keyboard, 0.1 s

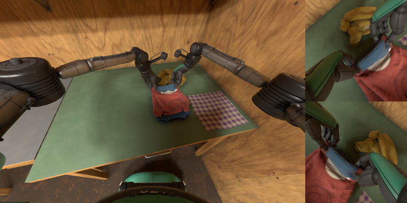R 143 410 466, -5 88 -47, -41 41 81, 5, tips 13 47 122, 22 65 126, 4 69 125, -13 63 122, -27 64 109. L 15 414 436, 23 87 -43, -11 -41 -90, 3, tips 20 -54 123, 21 -72 126, 4 -71 124, -12 -64 121, -27 -69 109. Base. Head 0 43. Camera 1292, 0 77 64, 100 0 0

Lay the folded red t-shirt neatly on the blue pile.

R> a1 f3 w2 x5 L> a1 f2 w1 x3
